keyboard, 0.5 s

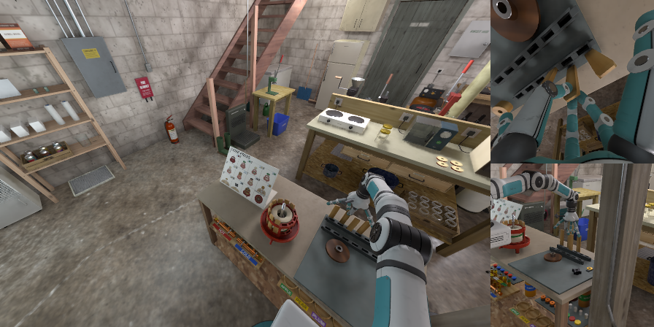R 592 812 519, 0 100 0, 63 0 78, 9, tips 0 -13 148, 112 -37 129, 7 10 148, -8 10 148, -113 -36 129. Base. Camera 954, 0 66 75, 100 0 0

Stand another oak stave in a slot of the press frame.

> a1 r34 x9 thumb 0 11 -6 index -7 2 6 middle -5 -6 -6 ring 3 -4 -5 little 8 2 7
